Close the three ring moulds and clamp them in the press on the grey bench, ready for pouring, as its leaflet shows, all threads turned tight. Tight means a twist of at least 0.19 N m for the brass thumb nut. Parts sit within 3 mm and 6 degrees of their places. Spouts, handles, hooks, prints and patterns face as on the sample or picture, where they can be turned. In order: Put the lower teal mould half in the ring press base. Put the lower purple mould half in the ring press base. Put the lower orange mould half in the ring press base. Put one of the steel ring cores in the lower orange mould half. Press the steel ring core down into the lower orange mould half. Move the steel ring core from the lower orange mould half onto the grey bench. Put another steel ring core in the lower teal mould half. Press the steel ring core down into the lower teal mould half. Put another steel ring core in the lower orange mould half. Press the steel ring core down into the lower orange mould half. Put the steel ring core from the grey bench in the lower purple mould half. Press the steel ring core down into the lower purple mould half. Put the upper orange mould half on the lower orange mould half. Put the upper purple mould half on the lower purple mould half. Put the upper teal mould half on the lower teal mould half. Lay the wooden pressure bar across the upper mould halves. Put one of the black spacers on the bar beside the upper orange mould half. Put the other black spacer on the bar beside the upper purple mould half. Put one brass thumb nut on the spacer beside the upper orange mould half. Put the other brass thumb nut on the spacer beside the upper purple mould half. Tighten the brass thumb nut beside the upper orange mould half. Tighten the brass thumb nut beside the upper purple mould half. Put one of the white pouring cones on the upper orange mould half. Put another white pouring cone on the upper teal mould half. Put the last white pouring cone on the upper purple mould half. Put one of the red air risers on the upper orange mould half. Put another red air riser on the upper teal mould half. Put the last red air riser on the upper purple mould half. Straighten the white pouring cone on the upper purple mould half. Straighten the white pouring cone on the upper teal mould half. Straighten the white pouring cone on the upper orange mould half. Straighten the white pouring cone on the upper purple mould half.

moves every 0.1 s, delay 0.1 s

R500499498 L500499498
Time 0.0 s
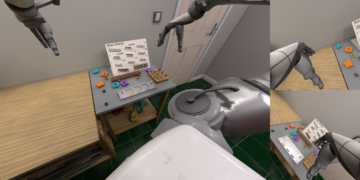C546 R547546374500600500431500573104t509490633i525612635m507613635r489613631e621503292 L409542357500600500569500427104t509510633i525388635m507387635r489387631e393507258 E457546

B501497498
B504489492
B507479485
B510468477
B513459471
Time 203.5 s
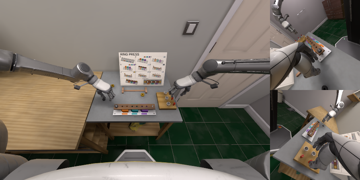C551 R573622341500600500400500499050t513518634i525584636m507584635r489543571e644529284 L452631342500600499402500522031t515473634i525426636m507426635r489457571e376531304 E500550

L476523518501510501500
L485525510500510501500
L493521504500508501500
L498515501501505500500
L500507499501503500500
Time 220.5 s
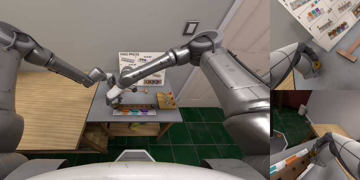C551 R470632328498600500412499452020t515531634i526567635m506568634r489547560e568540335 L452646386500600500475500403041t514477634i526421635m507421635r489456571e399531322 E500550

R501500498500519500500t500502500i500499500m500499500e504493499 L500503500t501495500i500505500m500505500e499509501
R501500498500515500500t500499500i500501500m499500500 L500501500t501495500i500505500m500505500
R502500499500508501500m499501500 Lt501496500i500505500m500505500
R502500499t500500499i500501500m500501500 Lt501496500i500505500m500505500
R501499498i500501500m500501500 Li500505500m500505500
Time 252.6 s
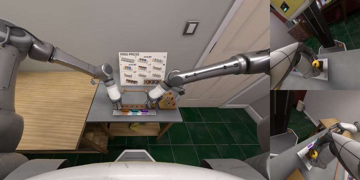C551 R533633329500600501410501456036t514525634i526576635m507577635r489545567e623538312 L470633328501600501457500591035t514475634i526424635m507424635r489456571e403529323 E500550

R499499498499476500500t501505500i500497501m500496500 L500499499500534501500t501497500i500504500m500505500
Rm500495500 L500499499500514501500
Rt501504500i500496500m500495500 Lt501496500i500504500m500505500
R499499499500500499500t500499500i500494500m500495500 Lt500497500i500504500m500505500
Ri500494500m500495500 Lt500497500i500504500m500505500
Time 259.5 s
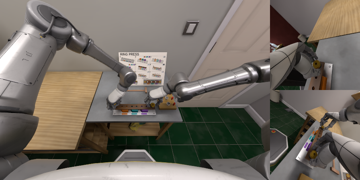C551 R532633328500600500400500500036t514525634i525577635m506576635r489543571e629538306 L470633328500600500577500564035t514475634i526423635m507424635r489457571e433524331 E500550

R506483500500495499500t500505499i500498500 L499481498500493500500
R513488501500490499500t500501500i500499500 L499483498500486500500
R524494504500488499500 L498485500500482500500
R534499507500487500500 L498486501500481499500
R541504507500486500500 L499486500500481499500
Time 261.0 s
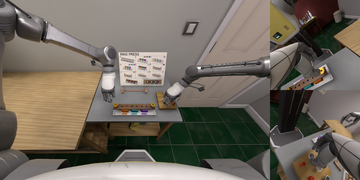C551 R562634334499600501410500457033t515526634i525575635m506575635r489543571e636536298 L464609329500600501493499600035t514475634i526423635m507424635r489457571e407512320 E500550

L486495502500481499500
L485498503500481500500
L485500503500482500500e477507488
L486502503500482500500e475512488
L486503502500481500500
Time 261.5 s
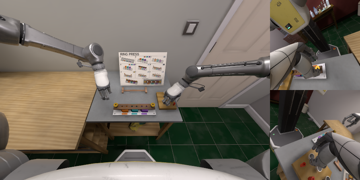C551 R562634334499600501410500457033t515526634i525575635m506575635r489543571e636536298 L456608331500600500459500591035t514475634i526423635m507424635r489457571e394513313 E500550

L487506502500481500500
R500499499 L489508502501481500500
L491510501501481500500
L492511501500481499500
L493512501500481499500e483515490
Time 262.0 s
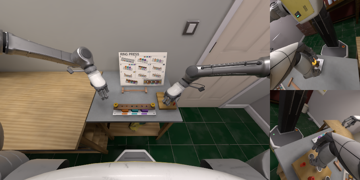C551 R562634334499600501410500457033t515526634i525575635m506575635r489543571e637536298 L451613333499600501429499570035t514475634i526423635m507424635r489457571e383517306 E500550

L494513500500481500500e482516489
L495513500501481500500
L496513500501481500500
L498513499500481500500
L498514499500481500500
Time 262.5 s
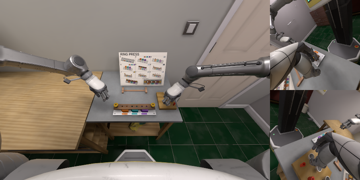C551 R562634334499600501410500457033t515526634i525575635m506575635r489543571e637536298 L448620334499600500408499540035t514475634i526423635m507424635r489457571e374523300 E500550

L498514499501481499500
L499513499501482499500
L499513499501482500500
L500511499501482500500
L500506499500489500500
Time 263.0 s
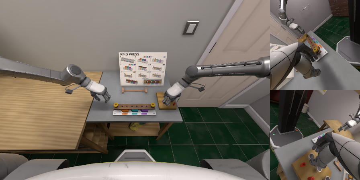C551 R562634334499600501410500457033t515526634i525575635m506575635r489543571e637536298 L447628334499600500400499506035t514475634i526423635m507424635r489457571e370526296 E500550

hold
hold
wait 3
R501499500
hold
hold
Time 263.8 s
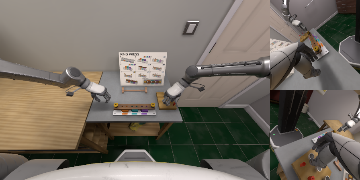C551 R563634335499600501410500457033t515526634i525575635m506575635r489543571e637536298 L447629334499600500400499500035t514475634i526423635m507424635r489457571e369526295 E500550

hold
R500505499 L497494500
R499511499500500499500 L491488502
R499511499 L481486505
R499507500t500502500i500499500m500499500 L472487508500499499500
R500504500500500500500t501505500i500495500m500496500 L468490510
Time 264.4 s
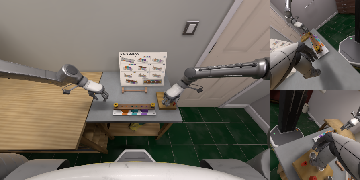C551 R562638335500600500410500457033t515526634i525575635m506575635r489543571e636538299 L443626335499600500400499500035t514475634i526423635m507424635r489457571e367524291 E500550

L470493509
Rt501505500i500495500m500496500 L477495507e493505491
Rt501504500i500495500m500496500 L485496504
Rt501504500i500495500m500496500 L492498502
Rt501504500i500495500m500496500 L498499500
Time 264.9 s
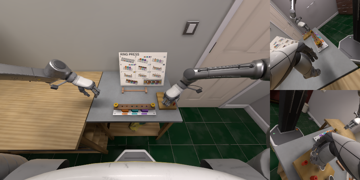C551 R562639335500600500410500457022t516532634i525569635m506570635r489543571e636539300 L429622340500600500400500499035t514475634i526423635m507424635r489457571e362526284 E500550

Rt500499500i500500499m500496500
Rm500495500
R500494499t501504499i500497500m501500500
R500485499500499500500t501511498i499495500m500499499r500500499
R499475499500497500500t501510498m500500499r500500497e498487500
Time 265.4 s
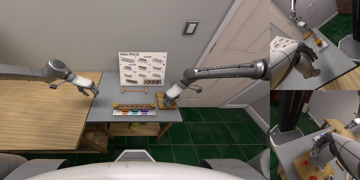C551 R562638335500600500410500457020t515531635i526568635m507566636r489543571e636539299 L429622340500600500400500499035t514475634i526423635m507424635r489457571e362526284 E500550

R496467498500494500500t501507499i499496499e497482500
R488464498500491500500t501507498i499495498m500497498r500500497
R478466497499490500500t501508498i499494498r500500497
R467473497499489499500t501509497r500500497
R457481496500489500500t501511497m500497499r500500497e473494528
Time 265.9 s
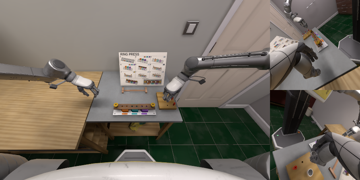C551 R557622334500600500416500446017t516534635i525567636m507567635r489543567e634531300 L429622340500600500400500499035t514475634i526423635m507424635r489457571e362526284 E500550

R450490495500489500500t501511497i499494498m500496499r500501497e467499533
R447496495500490500500t501511497i499493498r500501497e462503535
R446499495500490500500t501511497r500501497e459505534
R447500494500490501500t501511497r500501498e457508532
R447501494500489501500e454509530
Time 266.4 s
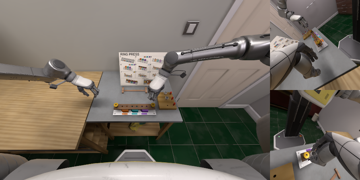C551 R531617332501600500428501430016t516534634i526566636m507567635r489545562e616530317 L429622340500600500400500499035t514475634i526423635m507424635r489457571e362526284 E500550

R447501494500489501500t501511497r500502499e452508527
R447500494500490501500e450509524
R447501495500490501500e447509521
R449502495501490501500
R452502495501490501500
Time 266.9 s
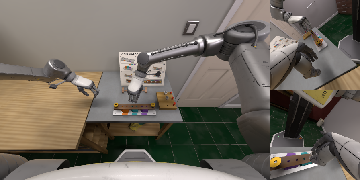C551 R501618329501600499444500417016t516534634i526566636m507567635r489547560e589533331 L429622340500600500400500499035t514475634i526423635m507424635r489457571e363526283 E500550

R460504495500489501500e453514510
R468507496500489501500
R480509497501490501500t501511497 L501499499
R492510498501491500500t501511497
R499507499500494500500t501511497
